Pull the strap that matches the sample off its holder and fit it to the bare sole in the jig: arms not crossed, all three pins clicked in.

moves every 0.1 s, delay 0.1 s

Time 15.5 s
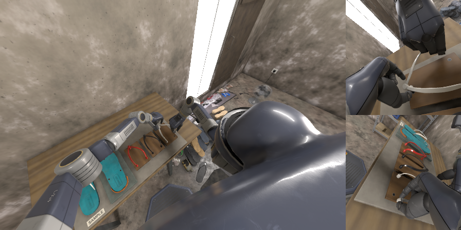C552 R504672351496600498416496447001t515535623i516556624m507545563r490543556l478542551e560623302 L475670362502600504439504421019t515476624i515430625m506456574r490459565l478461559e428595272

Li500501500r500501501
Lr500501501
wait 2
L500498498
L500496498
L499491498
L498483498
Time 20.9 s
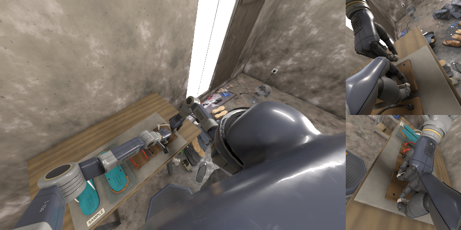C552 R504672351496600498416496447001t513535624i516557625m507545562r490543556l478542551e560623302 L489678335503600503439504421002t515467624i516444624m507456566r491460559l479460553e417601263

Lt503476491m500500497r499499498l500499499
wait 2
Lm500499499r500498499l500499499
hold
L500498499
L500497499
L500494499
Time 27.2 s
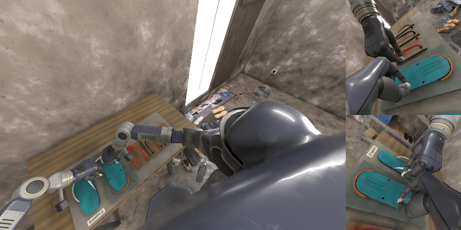C552 R424663296496600498415496447001t512536623i516558625m507545562r490543556l478542551e524620313 L407663281502600503439504421001t515465625i516443625m507455562r490457556l478458551e391592186

R511511498t500510497 L510511498e503506501
R508507499 L507507499
R504504499 L504503499
hold
hold
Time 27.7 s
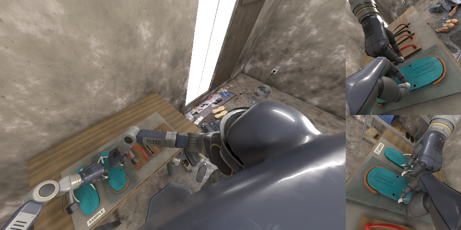C552 R428668295496600498415495447000t510536623i516558625m507545562r490543556l478542551e528623309 L411668279502600503439504421001t515465625i516443625m507455562r490457556l478458551e392594186

hold
R502499500
hold
L502500500
L503500501
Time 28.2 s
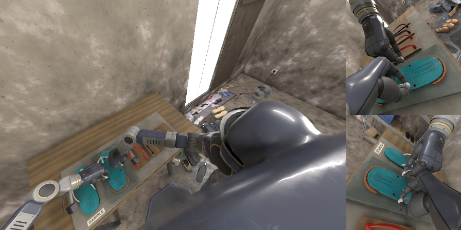C552 R429668295496600498415496447000t509536623i516558625m507545562r490543556l478542551e528623309 L412668279502600503439504421001t515465625i516443625m507455562r490457556l478458551e392594186

hold
hold
hold
L503502498
L505505496
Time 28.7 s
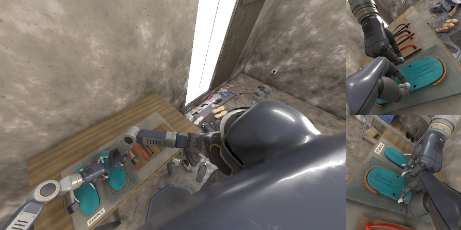C552 R429668294496600498415496447000t509536623i516558625m507545562r490543556l478542551e528623309 L412668280502600504439504421001t515465625i516443625m507455562r490457556l478458551e392594186

L505507496
L504506497
L502505498
L501504499
L501503500
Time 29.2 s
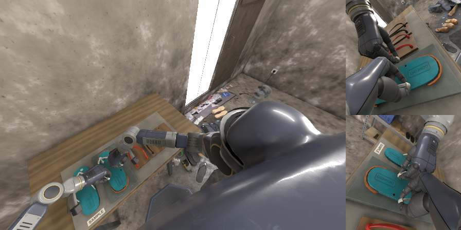C552 R429668295496600498415496447000t509536623i516558625m507545562r490543556l478542551e528623309 L413672278503600504439504421001t515465625i516443625m507455562r490457556l478458551e394596185

hold
hold
Lt502483494i503518492m500500501
Lt504473488i506528485
L500502499t504469486i506530483
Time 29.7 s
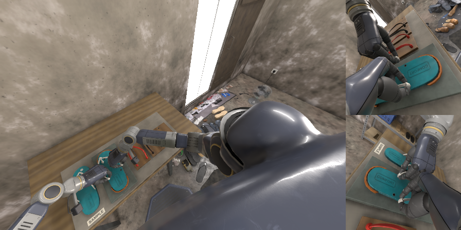C552 R429668295496600498415496447000t509536623i516558625m507545562r490543556l478542551e528623309 L413672278503600504439504421000t515465624i516444624m507455563r490457556l478458551e394596185

L500503499i506531483
L501505499t504469486
L501506498
L501507498
L501507498
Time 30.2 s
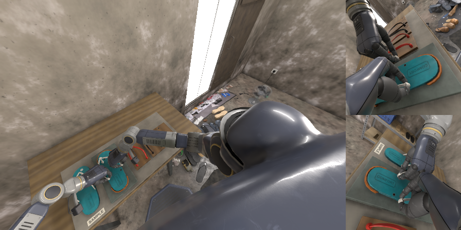C552 R428668295496600498415496447000t509536623i516558625m507545562r490543556l478542551e528623309 L413673278503600504439505421000t514464624i517445624m507455563r490457556l478458551e394597185

L501507498
Lt507469485i506530483m500500499
hold
hold
hold
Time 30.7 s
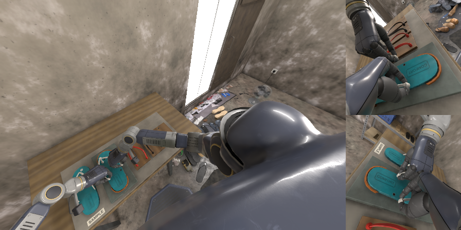C552 R429668295496600498415496447000t509536623i516558625m507545562r490543556l478542551e528623309 L413674278503600504439505421000t514464624i516445624m507455562r490457556l478458551e395597185

hold
L501502498t503484494i503516493
L501500498t500500501i500501500
L501499499t500501500i500499500
L500499499t501502500i500498500
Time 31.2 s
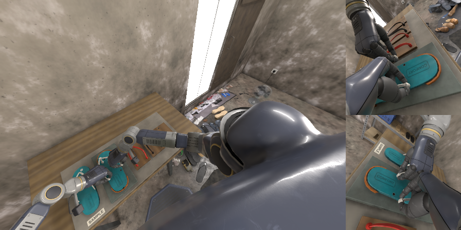C552 R429668295496600498415496447000t509536623i516558625m507545562r490543556l478542551e528623309 L413673278503600504439504421002t513466625i516443625m507455562r490457556l478458551e395597185

L500498499t501503499i500497499
L501494499t501507499i499493500m500500502r500501502l500501501
L501484500t501506500i499492501m500501507r500503503l501503503e495491499
L500475501t501503500i499495501m500501505r500502506l500501504e492486499
R501500500500499500500 L496473508500501500500m499501507r500501504l500501503e489487506
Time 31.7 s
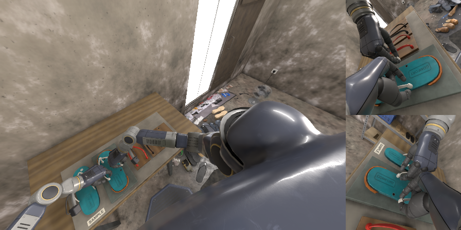C552 R429668295496600498415496447000t509536623i516558625m507545562r490543556l478542551e528623309 L413669278502600504439504421013t515473624i515434625m507456567r490460559l478460553e394595184

L490475517500502500500m499500505l500499504e487490516
L482483529500504500500m500500505r500500502l501501504e486495531
R501499500 L475490539500506500500r500500502l501501504e487499543
R500499498 L472494543500507500500m500500502r500500502e489499549
R498500496 L474494541500506500500r500500502e492498549
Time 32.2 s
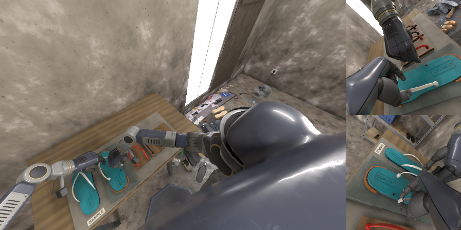C552 R428668295496600498416496446000t509536623i516558625m507545562r490543556l478542551e528623309 L403659292503600503433504426013t515473624i515434625m507457573r490460564l479461559e387591196

R495500493 L481495532500504500500r500500502e496498539
R493499491 L488496521501503500500e499498526
R494499492 L494498509
R496500495
hold
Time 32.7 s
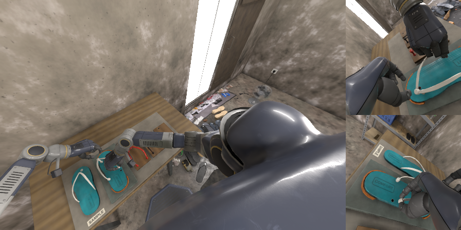C552 R425669291496600498416496446000t509536623i516558625m507545562r490543556l478542551e524622310 L395658305504600503428505430013t515473624i515434625m506457574r490460566l479461560e384590214

R500499499
hold
hold
L501499500
hold
R502499500
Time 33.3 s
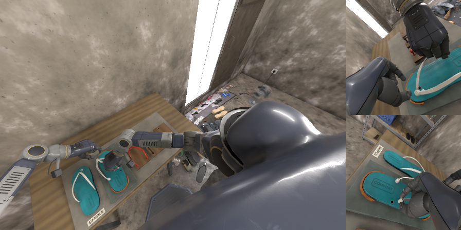C552 R425668291496600498416496446000t509536623i516558625m507545562r490543556l478542551e524622310 L395658305504600503429505430013t515473624i515434625m506457574r490460566l479461560e384590213

R503500500
hold
hold
hold
R503501498t502508498
R505503496t502507499i501493498
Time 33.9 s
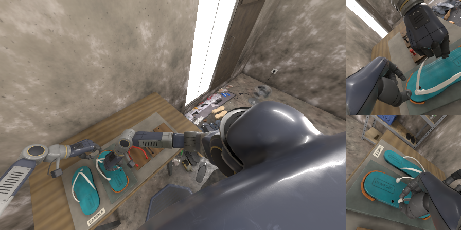C552 R425669291496600498416496446000t509536623i516558625m507545562r490543556l478542551e525622309 L395658305504600503429505430013t515473624i515434625m506457574r490460566l479461560e384590213

R506504494t503506499i501494498m500500501
R506505494i501495498r500500501l500500501
R504505497t503505498m500500502
R502505499l501499501
R501504499i500495499r500500501l501499501
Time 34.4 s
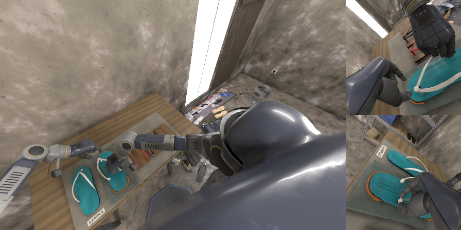C552 R427671289496600498416496446001t510536623i516558625m507545564r490543557l478542551e527624307 L395658305503600503429505430013t515473624i515434625m506457574r490460566l479461560e384590214

R501503499t502505499i500496499m500500501
Rr500499501
Rt501506499i501494498
Rt501507498i501492497r500500499
Rt501508497i502491497m500500499l500500499
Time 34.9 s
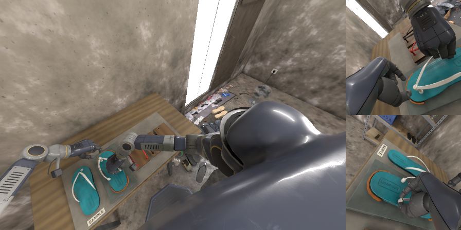C552 R427672288496600498416496447001t511536623i516558625m507545565r490542558l478541552e526624307 L395658305503600503429505430013t515473624i515434625m506457574r490460566l479461560e384590214

Rt500509497l500501499
Rt500508497r500501499
R501500501t501507499i500493498m500500499
Rt502505499
R500499501t503505499i500494498
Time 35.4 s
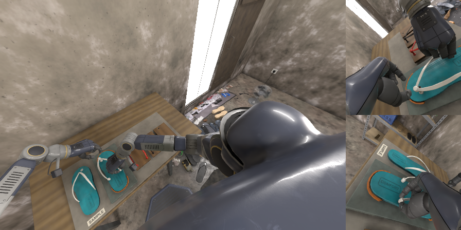C552 R427672289496600498416496446000t509536623i516558625m507545563r490543556l478542551e526624307 L395658305504600503429505430013t515473624i515434625m506457574r490460566l479461560e384590214

R500500501
Rt503505499i501495499
Rt503505499i501496499m500500501r500500501l501499501
hold
Rt501504499i500497499
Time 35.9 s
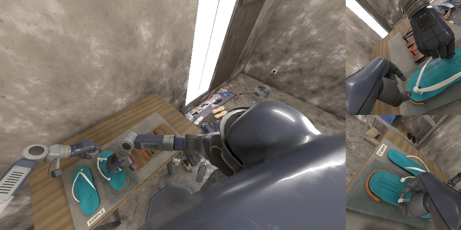C552 R426672289496600498416496446001t510535624i517558625m507545563r490543557l478542551e526624307 L395658305503600503429505430013t515473624i515434625m506457574r490460566l479461560e384590214

Rt500502500i500499500r500500499l500501500
Rt500499500i500501500m500500499
Rt500498500i500502500l500501499
Rt500496500i499503500
Rt500496500i499504500
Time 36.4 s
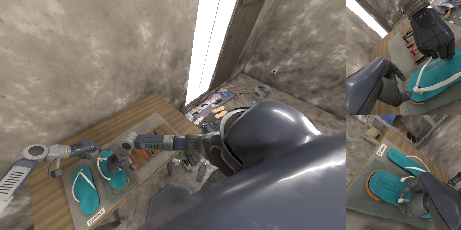C552 R427672289496600498416496446003t510534624i517559625m507545563r490543557l478542552e526624307 L395658305504600503429505430013t515473624i515434625m506457574r490460566l479461560e384590214

Rt502496500i499504500m500500502r500499502l500498503
Rt504497500i500503500m500499507r500498507l500499503
Ri500502500m500499505r500498506l500499504
Rt503499500m500498505r500499503
Ri499501500m499499504r500500502l501498504
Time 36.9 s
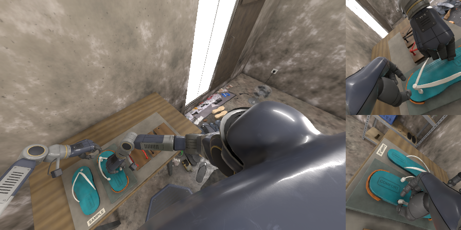C552 R427672289496600498416496446010t514529624i516565625m507544569r490541562l478541555e526624307 L395658305504600503429505430013t515473624i515434625m506457574r490460566l479461560e384590214

R501498500r500500502
Rm500500502r500500502l501499503
Rm500501502r500500502
R501498500
hold
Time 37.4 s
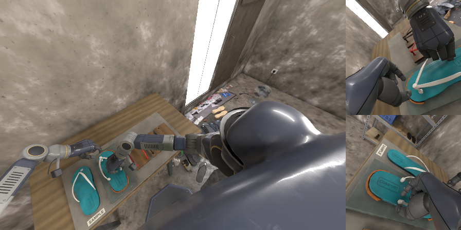C552 R426672289496600498416496446010t515528624i515566625m506543572r490540565l479539559e526624307 L395658305504600503429505430013t515473624i515434625m506457574r490460566l479461560e384590214

R501498500m500501501
R501498500m500500501
hold
hold
hold
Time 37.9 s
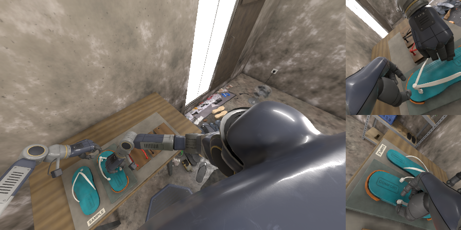C552 R426671289496600498416496446011t515528624i515566625m506543574r490541566l479539559e526624308 L395658305504600503429505430013t515473624i515434625m506457574r490460566l479461560e384590214

R500500501
R500500502t500503500i500496500
R500500501i500495500
Rt500503501
Rt500503501
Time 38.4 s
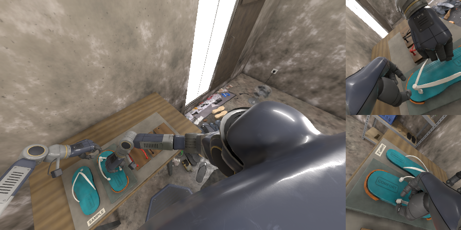C552 R426672290496600498416496446007t515531624i515562626m506543574r490541566l479539559e525623308 L395658305504600503429505430013t515473624i515434625m506457574r490460566l479461560e384590213

Rt501504499i501495499
Rt500501500i500499500
Rt500501500
hold
Ri500501500
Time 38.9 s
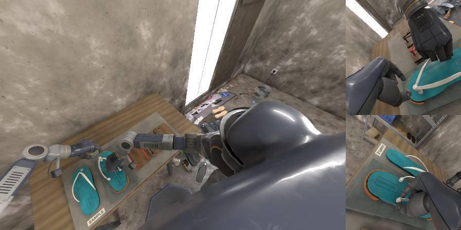C552 R426672290496600498416496446003t515533625i516560625m506543574r490541566l479539559e525623308 L395658305504600503429505430013t515473624i515434625m506457574r490460566l479461560e384590214

hold
Rt500501500i500499500
Rt500508498i501493498m500500499r500500499l500500499
Rt501515495i502486495m500500497r500500497l500500497
Rt501516495i502485495
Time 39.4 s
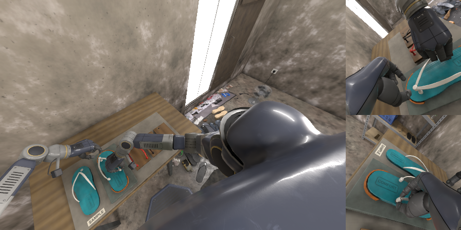C552 R426672290496600498416496446001t515535624i516559625m506543574r490541566l479539559e525623308 L395658305504600503429505430013t515473624i515434625m506457574r490460566l479461560e384590214

Rm500500497r500500497l501501497
Rm500500497r500500497
Rt501509497i501491497m500500497l501501498
Rt501507498i501494498m500500497r500500497l500500498
Rm500500497l500500498
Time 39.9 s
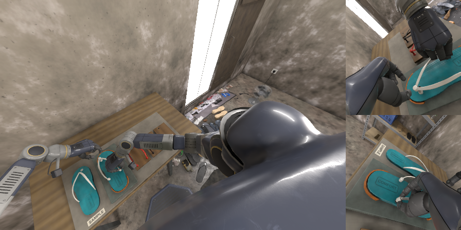C552 R426672290496600498416496446000t515536624i516557625m506544569r490540561l479540555e525623308 L395658305504600503429505430013t515473624i515434625m506457574r490460566l479461560e384590214

Rm500500497r500501497l500500498
Rm500500497l500501498
hold
Rt502507498m500501498r499501499
R502501500
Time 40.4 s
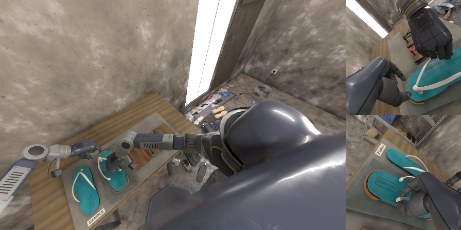C552 R426672290496600498416496446000t515536624i516558625m507544564r490542557l479541552e525623308 L395658305504600503429505430013t515473624i515434625m506457574r490460566l479461560e384590214

R502502499
R502503499t501508498i501492498m500500499r500501499l500501499
R502503499t501509497i501492497
R503503499t501511497i502490497
Rt502513496i502488496
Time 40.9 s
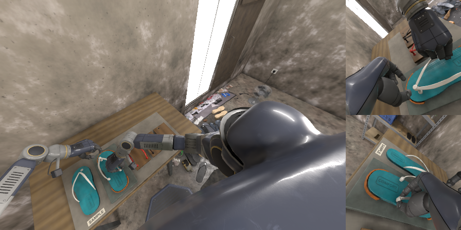C552 R426673290496600498416495447000t515537624i516558625m507545563r490543556l478542551e526624308 L395658305503600503429505430013t515473624i515434625m506457574r490460566l479461560e384590214

Rt502514495i502486495
Rt502515495i503483494
Rt502517494i503482493
Rt503520492i504478490
Rt504529486i506470484
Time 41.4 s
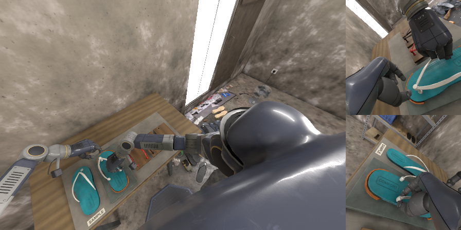C552 R426673290496600498416495446000t515538624i516557625m507545563r490543556l478542551e526624307 L395658305504600503429505430013t515473624i515434625m506457574r490460566l479461560e384590214

Rt505530485i506469483
Rt505525487i505476486
R502501499t505518492i503482491
R502503500t502496503i498507503m500499511r500498510l501497509
R502504500t503499503
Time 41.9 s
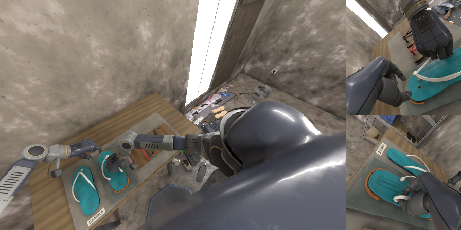C552 R426673290496600498416496446000t512543622i517551623m507544563r490542556l478542551e526624307 L395658305504600503429505430013t515473624i515434625m506457574r490460566l479461560e384590214

R502504499t502500502
R502504499t502503501i500503500
Rt502504500
Rt502505499i501496499
R501505498t504514494i503483494m500500499r500500498l500500498
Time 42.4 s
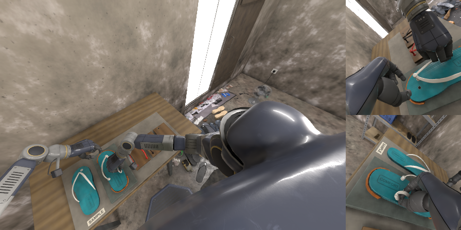C552 R426674290496600498416496447000t513544625i516558625m507544574r490541566l479539560e525624307 L394658305503600503429505430013t515473624i515434625m506457574r490460566l479461560e384590214

Rt505525487i505472487m500500497r500500497
Rt506531482i506469483r500500497l501500497
Rt505527486i504475487m500500497r500500497
Rt505520491i503480491m500500497r500500497l501501497
Rt505514494i502486494m500500497r500500497
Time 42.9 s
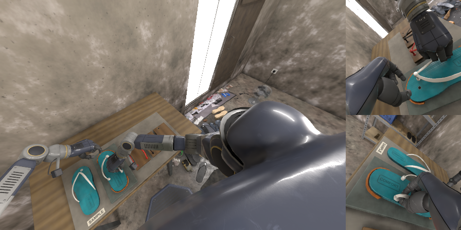C552 R426674290496600498416496447000t512546623i517553624m507544570r490541562l479539556e526624307 L394658305503600503429505430013t515473624i515434625m506457574r490460566l479461560e384590214

Rt504509497i500491497m500500497r500501498l500501498
Rt504504499i500496499m500500499l500501500
Rm500500501r500500501l500500501
Ri501495498m500500503r500500502
R502502499l500499502
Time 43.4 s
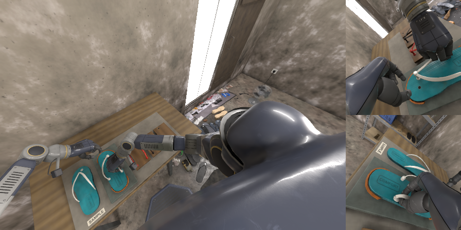C552 R426674290496600498416495447000t512545623i517554625m507544568r490541561l479540555e526624307 L394658305503600503429505430013t515473624i515434625m506457574r490460566l479461560e384590214

R502499500r500500501l500500501
R502498500t504501500i500497499m500500502r500500501l500500501
Rt503492501i499505500m499500503r500500502l500500502
Rt502485500i498511500m499500504l500499503
Rt502485500i499511500m500500502r500500502
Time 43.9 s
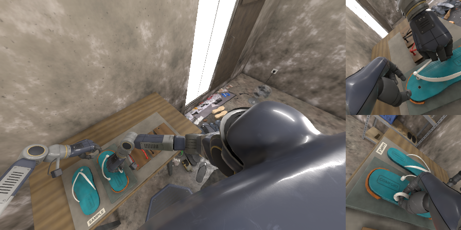C552 R426674290496600498416496446000t515537624i516559625m506544573r490541563l478539558e526624307 L395658305504600503429505430013t515473624i515434625m506457574r490460566l479461560e384590213

Rm500500502r500500502
hold
Rr500499501
Rr500499501
hold
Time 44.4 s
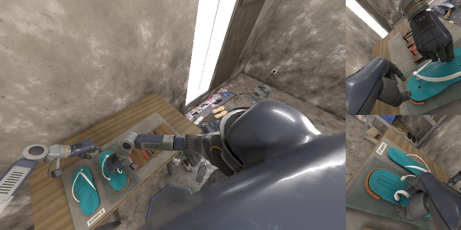C552 R426673290496600498416496446012t515527624i515566625m506544574r490540566l478539559e526624307 L395658305504600503429505430013t515473624i515434625m506457574r490460566l479461560e384590214

hold
hold
hold
hold
hold
R502499499
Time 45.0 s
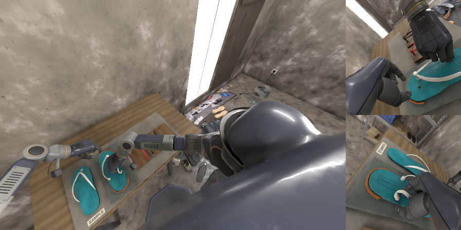C552 R426673290496600498416496446012t515527624i515566625m506544574r490540566l478539559e526624307 L395658305504600503429505430013t515473624i515434625m506457574r490460566l479461560e384590214

R502498499
R501497499
R500495499
R500494499
R501494499
